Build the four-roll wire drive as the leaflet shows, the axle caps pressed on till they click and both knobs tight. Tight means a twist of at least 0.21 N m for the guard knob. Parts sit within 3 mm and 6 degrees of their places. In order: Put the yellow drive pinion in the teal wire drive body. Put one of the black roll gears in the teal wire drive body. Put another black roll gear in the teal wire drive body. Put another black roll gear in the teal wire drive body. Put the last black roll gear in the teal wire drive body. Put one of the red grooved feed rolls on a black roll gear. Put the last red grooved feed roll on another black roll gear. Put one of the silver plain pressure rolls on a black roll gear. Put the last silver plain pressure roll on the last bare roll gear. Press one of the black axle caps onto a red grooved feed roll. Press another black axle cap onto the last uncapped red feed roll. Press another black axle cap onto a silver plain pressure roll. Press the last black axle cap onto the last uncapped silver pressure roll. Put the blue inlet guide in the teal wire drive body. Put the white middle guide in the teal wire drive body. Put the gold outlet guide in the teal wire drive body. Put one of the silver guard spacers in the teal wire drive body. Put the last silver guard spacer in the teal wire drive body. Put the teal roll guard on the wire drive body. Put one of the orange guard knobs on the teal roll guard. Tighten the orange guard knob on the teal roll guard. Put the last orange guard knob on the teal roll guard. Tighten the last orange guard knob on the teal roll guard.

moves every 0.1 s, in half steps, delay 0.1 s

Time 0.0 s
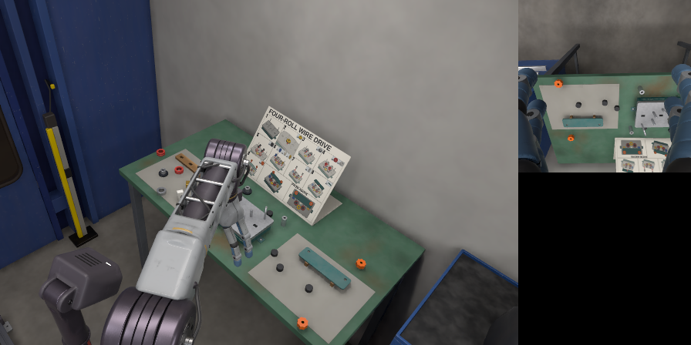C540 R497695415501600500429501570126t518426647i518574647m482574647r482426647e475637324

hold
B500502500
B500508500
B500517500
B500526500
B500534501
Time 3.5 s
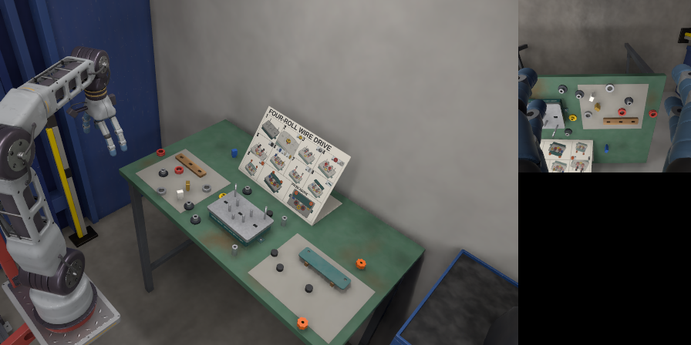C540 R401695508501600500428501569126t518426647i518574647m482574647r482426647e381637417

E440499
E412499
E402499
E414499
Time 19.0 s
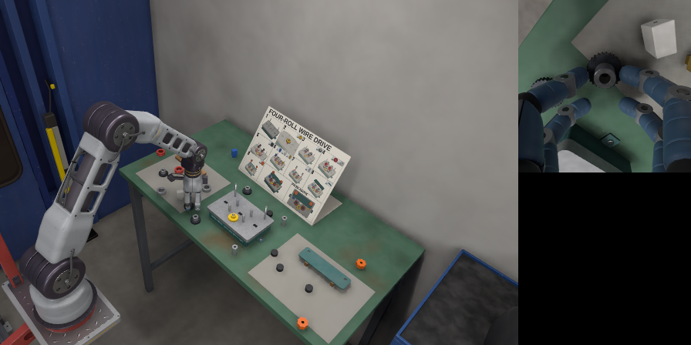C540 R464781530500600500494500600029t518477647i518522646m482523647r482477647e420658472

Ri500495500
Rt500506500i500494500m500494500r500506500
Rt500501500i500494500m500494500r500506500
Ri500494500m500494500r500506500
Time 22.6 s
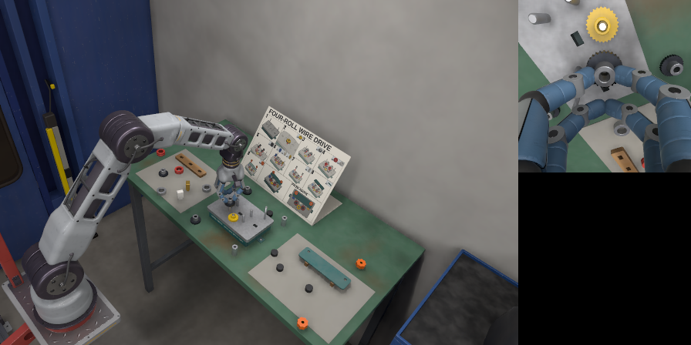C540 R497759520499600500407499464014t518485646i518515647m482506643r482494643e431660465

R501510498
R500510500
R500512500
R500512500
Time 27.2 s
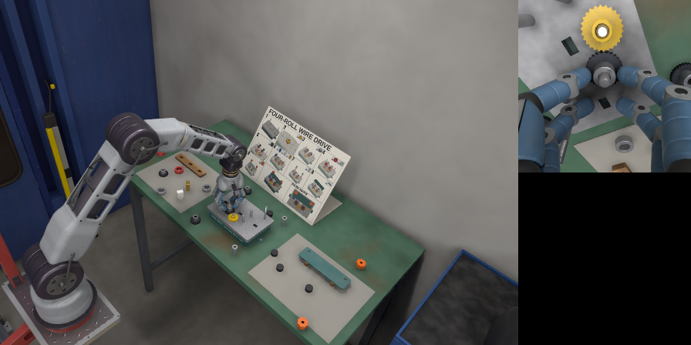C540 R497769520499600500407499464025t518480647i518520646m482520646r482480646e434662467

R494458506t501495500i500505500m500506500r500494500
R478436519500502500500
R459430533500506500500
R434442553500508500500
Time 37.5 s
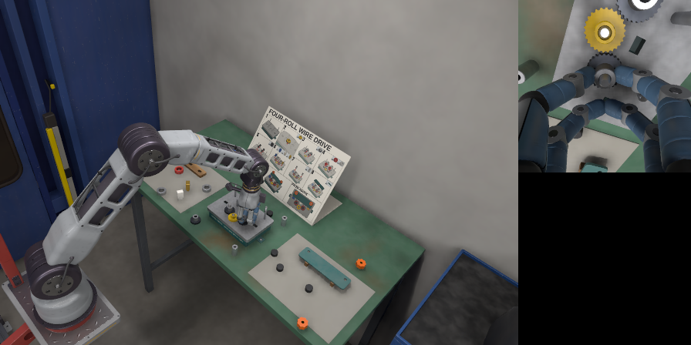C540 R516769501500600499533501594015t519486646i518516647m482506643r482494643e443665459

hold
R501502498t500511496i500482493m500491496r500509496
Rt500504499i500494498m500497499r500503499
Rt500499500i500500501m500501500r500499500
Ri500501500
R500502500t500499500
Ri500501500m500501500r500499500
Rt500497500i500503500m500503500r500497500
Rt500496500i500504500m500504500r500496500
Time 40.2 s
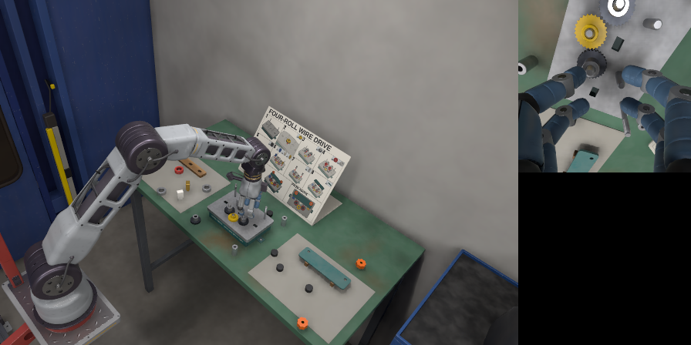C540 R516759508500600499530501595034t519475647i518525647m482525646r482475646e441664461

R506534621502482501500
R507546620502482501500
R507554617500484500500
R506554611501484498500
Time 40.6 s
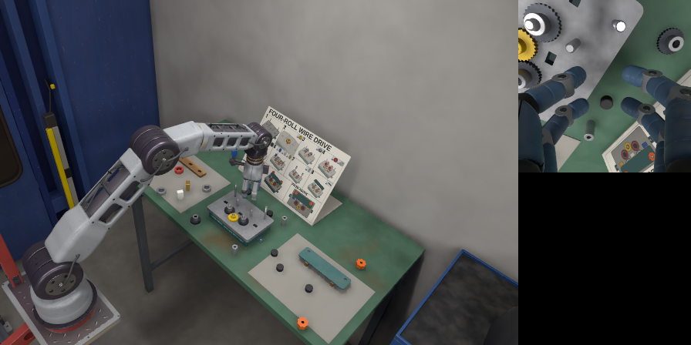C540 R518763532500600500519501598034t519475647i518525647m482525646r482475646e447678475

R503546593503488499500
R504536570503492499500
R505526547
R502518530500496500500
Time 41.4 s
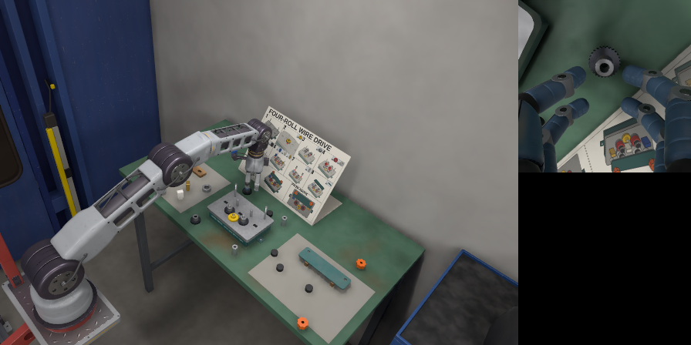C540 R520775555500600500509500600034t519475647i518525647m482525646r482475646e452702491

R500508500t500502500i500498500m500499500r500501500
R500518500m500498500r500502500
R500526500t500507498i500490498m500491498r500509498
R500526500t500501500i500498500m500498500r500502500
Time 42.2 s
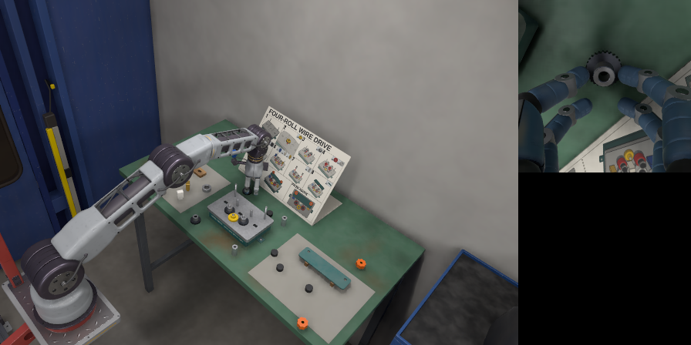C540 R520781555500600500509500600028t519478647i518521646m482522646r482478646e453704491

hold
hold
Rt500504500i500497500m500497500r500503500
Rt500505500i500495500m500496500r500504500
Rt500505500m500496500r500504500
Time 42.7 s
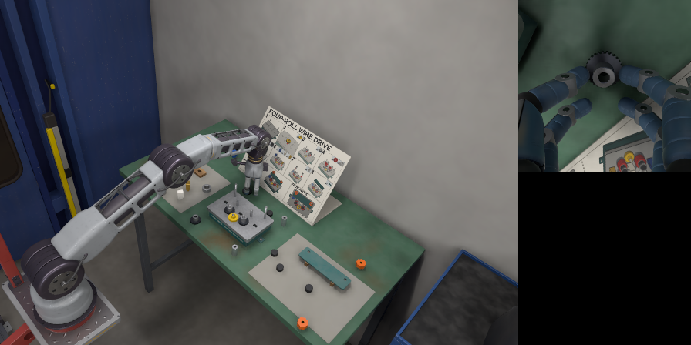C540 R520782555500600500509500600026t519479647i518521647m482521646r482479646e453704491

Rt500505500i500495500m500496500r500504500
Rt500505500i500495500m500496500r500504500
Rt500501500i500499500m500496501r500504501
Rt500500499m500496500r500504500
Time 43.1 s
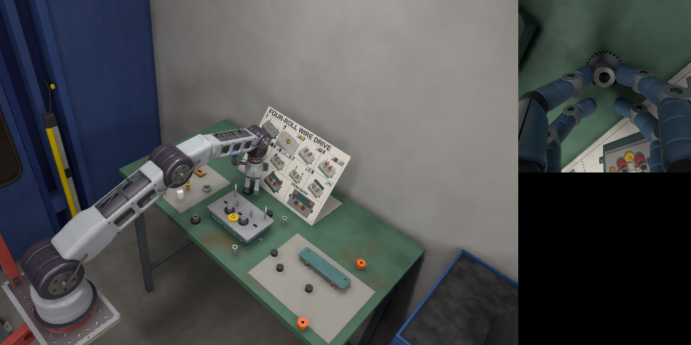C540 R520782555500600500509500600018t519483647i518517647m482516646r482484646e453704491

Ri500500499m500495500r500505500
Rt500505499i500495499m500497499r500503499
Rt500510497i500487496m500490496r500510496
Rt500515495i500479492m500483492r500517492
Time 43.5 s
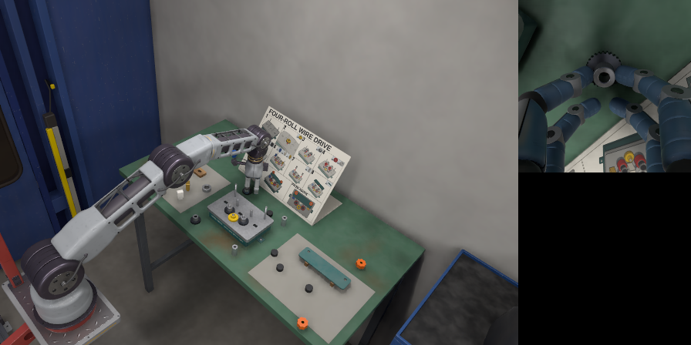C540 R520782555500600500509500600018t519484647i518517647m482512646r482488646e453704491

Rt500516493i500477489m500482491r500518491
Rt500517493i500476489
Ri500477490
hold
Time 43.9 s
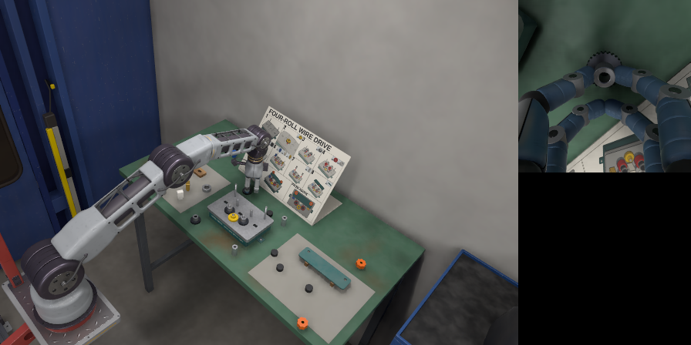C540 R520782555500600500509500600014t519485647i518515646m482506643r482494643e453704491

hold
R500480500
R501454498500498500500
R498422492500494500500
R494404480500488500500
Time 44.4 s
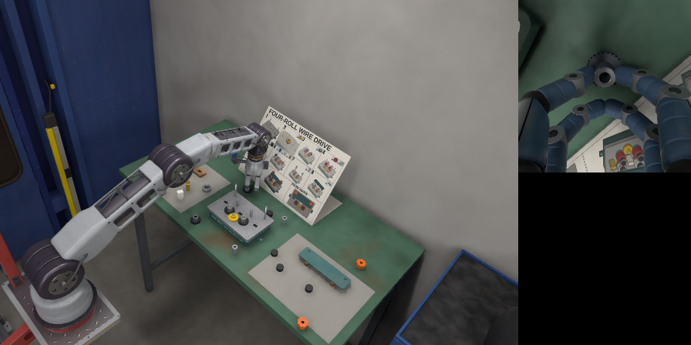C540 R520777555500600500508500600014t519486647i518516647m482506643r482494643e452703491

R487392458500476500500
R481396437500464500500
R474412416500448500500
R469436401498438499500
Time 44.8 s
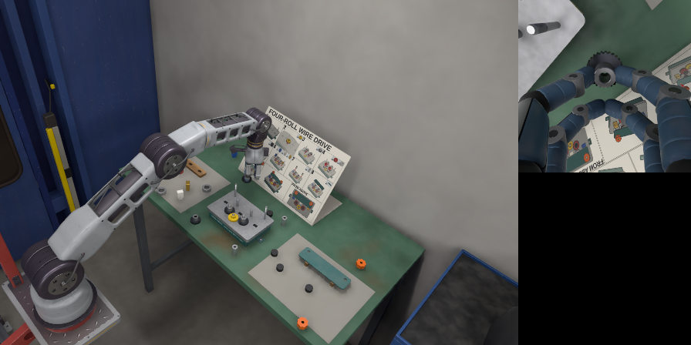C540 R518757547500600500492500600014t519486647i518516647m482506643r482494643e448687484

R469480401498442499500
R473518413498454499500
R481540445499472502500
R490540475500486500500
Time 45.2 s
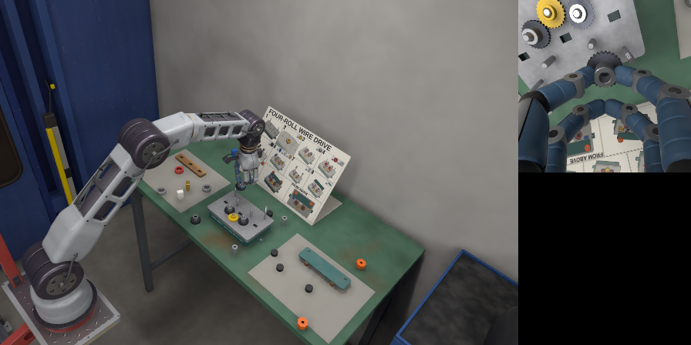C540 R511752528501600500454501589014t519486647i518516647m482506643r482494643e439668470

R499536494
R500522500
R502512501
hold
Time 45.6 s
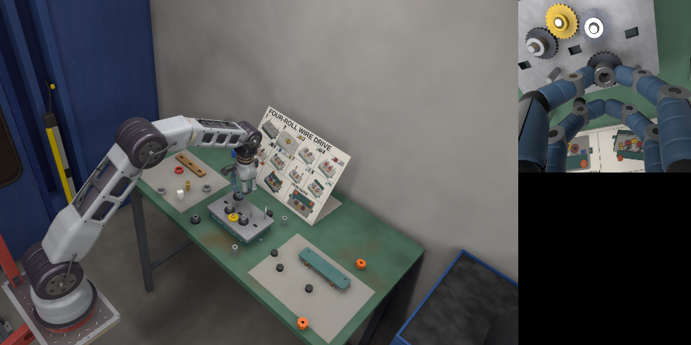C540 R510759525501600500449500586014t519486647i518516647m482506643r482494643e439667469

hold
hold
R500502500
R498506499
R498508499
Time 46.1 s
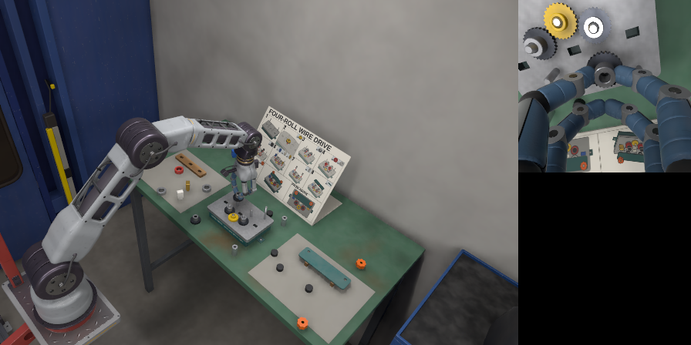C540 R510760525501600500449501586014t519486647i518516647m482506643r482494643e439667469

R500510500
R500512500
R500512500
R500510500
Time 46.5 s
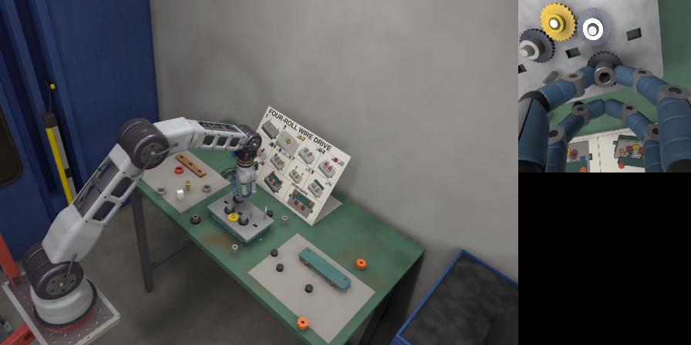C540 R510762525501600500449501586014t519486647i518516647m482506643r482494643e440668469

R500510500
R500510500
R500510500
R500510500
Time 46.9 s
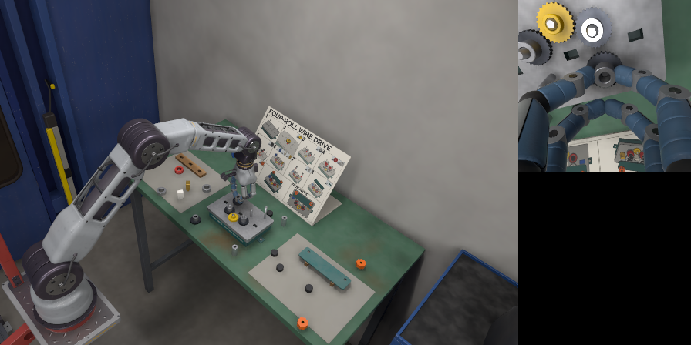C540 R510764525501600500449501586014t519486647i518516647m482506643r482494643e440668470

R500510500
R500512500
R500512500
R500512500
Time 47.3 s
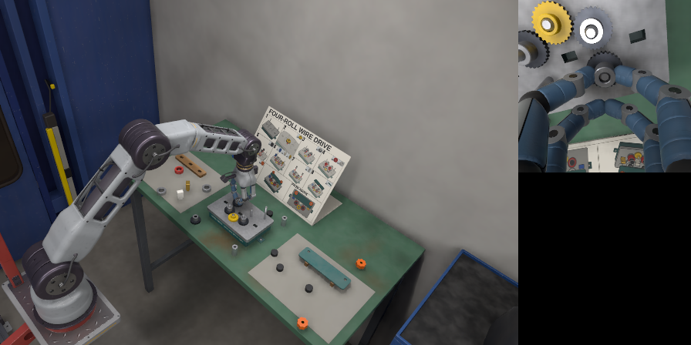C540 R510767525501600500449501586014t519486647i518516647m482506643r482494643e441669470

R500510500
R500512500
R500512500
R500510500
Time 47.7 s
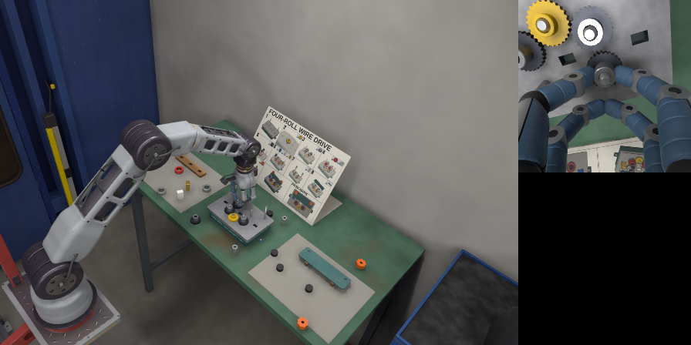C540 R510769525501600500449501586014t519486647i518516647m482506643r482494643e441670471

hold
hold
R500500500
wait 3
R500500500
hold
hold
Rm500488493r500512493
Rt500511496i500483493m500492496r500508496
R500502500t500503499i500495499m500499499r500501499
Rt500499500i500501500m500502500r500498500
R500504500m500503500r500497500
Rt500499500i500501500
R500502500m500502500r500498500
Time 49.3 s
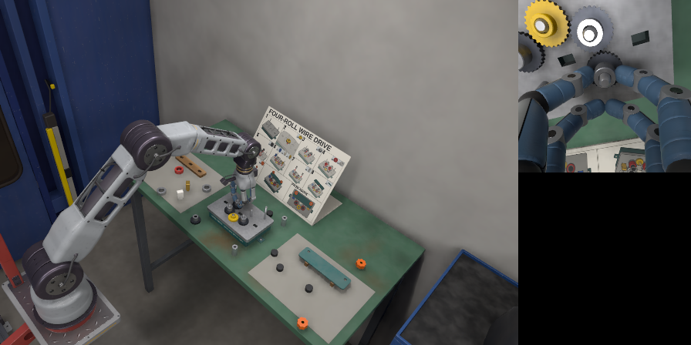C540 R510769525501600500449500586018t519484647i518518647m482508643r482492643e441670471

Rt500497500i500503500m500503501r500497501
Rt500495500i500505500m500508502r500492502
Ri500506499m500509502r500491502
Rt500499500i500506500m500508502r500492502
Rm500505502r500495502
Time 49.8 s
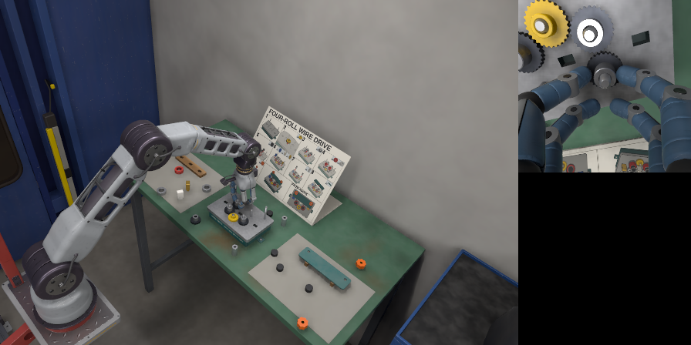C540 R510770525501600500449500586025t519479647i518520646m482514645r482486645e441670471

Ri500500501
R500498500i500497501
Ri500496500m500501500r500499500
R500498500
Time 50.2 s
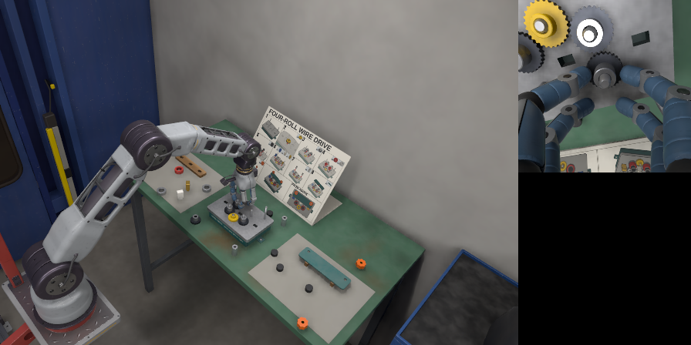C540 R510770525501600500449501586026t519480647i518522647m482519647r482481647e441670471

hold
hold
R500496500
R500480500t500496500i500503500m500504500r500496500
R497460501t500494500i500505500m500506500r500495500
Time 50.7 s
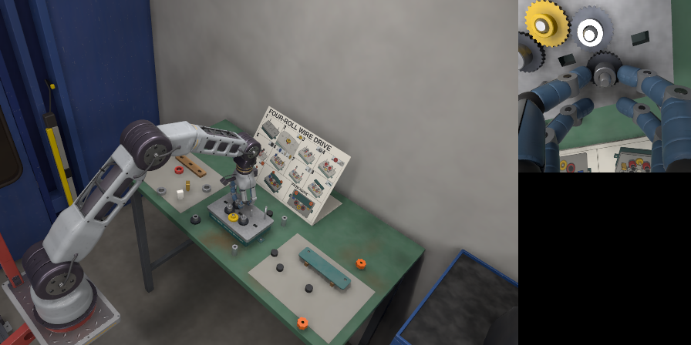C540 R510769525501600500449501586024t519480647i518520647m482520647r482480647e441670471

R486434496m500505500r500495500
R471418490
R438432481499500502500
R409468474
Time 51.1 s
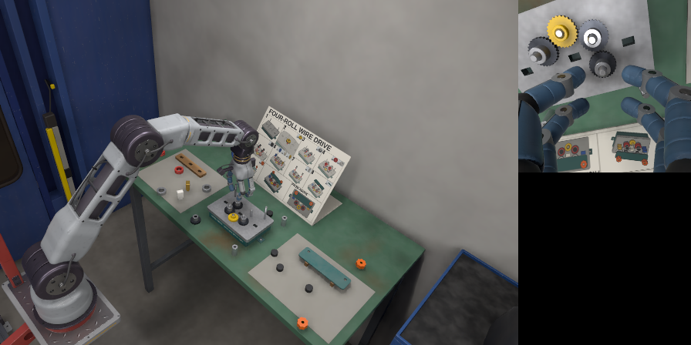C540 R506755524502600500449500586035t519474647i518525647m482525647r482475647e437665468

R396508470
R397540468
R404564471
R414572475501500503500
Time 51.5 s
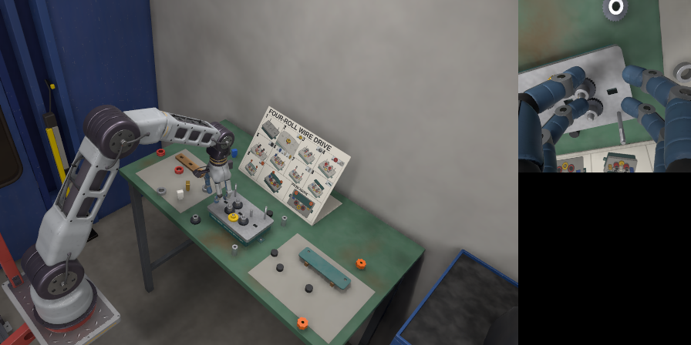C540 R485759518501600500449501586035t519474647i518525647m482525647r482475647e424654461

R438570481
R463560487
R483544493
R492530497
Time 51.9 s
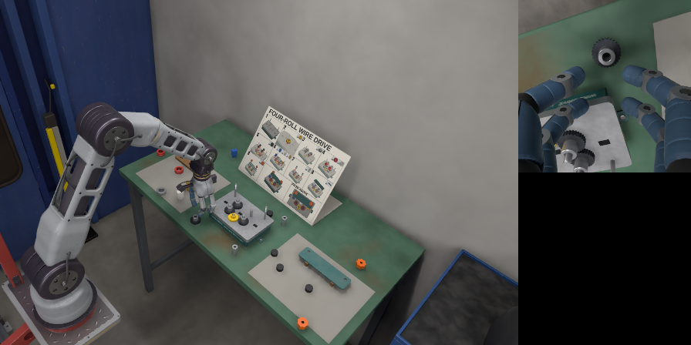C540 R473772515500600500449500586035t519474647i518525647m482525647r482475647e420652461

R498516499
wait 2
R500500500
R500502500t500503500i500498500m500498500r500502500
R498510499t500503499i500497499m500497499r500503499
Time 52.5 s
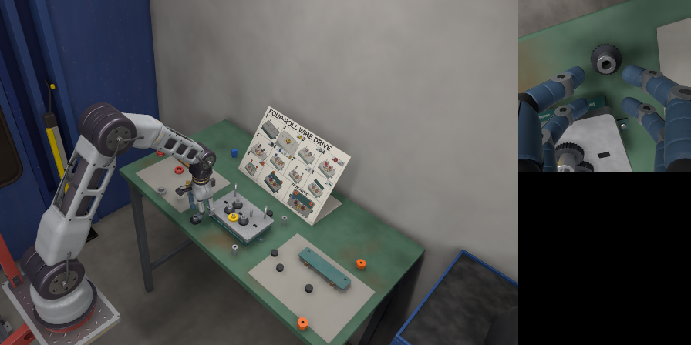C540 R473775515500600500449500586035t519474647i518525647m482525647r482475647e421653462

R496518499t500508498i500490498m500490498r500510498
R496524499t500502500i500498500m500498500r500502500
R498526499t500504499i500495499m500495499r500505499
R500524500t500498501i500503501m500503501r500497501
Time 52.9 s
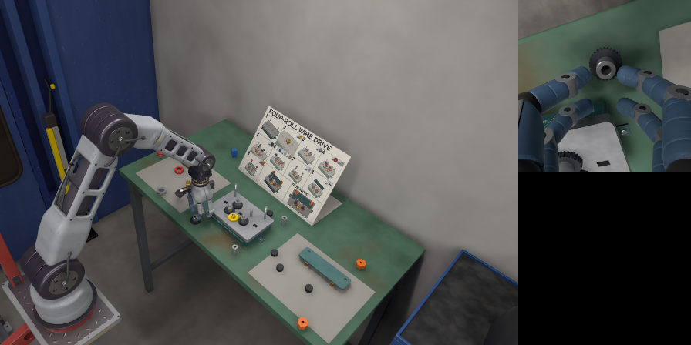C540 R472778515500600500449500586023t519480646i518519645m482519645r482481645e422654463

R500518500
Ri500503501
hold
hold
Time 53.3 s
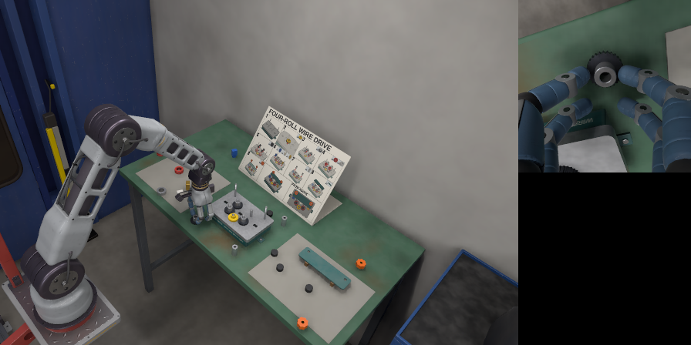C540 R472782515500600500449500586027t519478647i518521646m482522646r482478646e423656465

Rt500504500i500497500m500497500r500503500
Rt500505500i500495500m500496500r500504500
Rt500505500m500496500r500504500
Rt500505500i500495500m500496500r500504500
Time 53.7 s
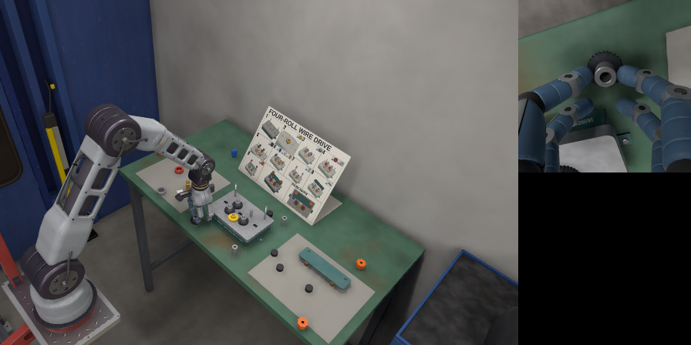C540 R472782514500600500449500586021t519482647i518519647m482519646r482481646e423656465

Rt500505500i500499500m500496500r500504500
Rt500500499m500496500r500504500
Rt500500499m500496500r500504500
Rm500496500r500504500
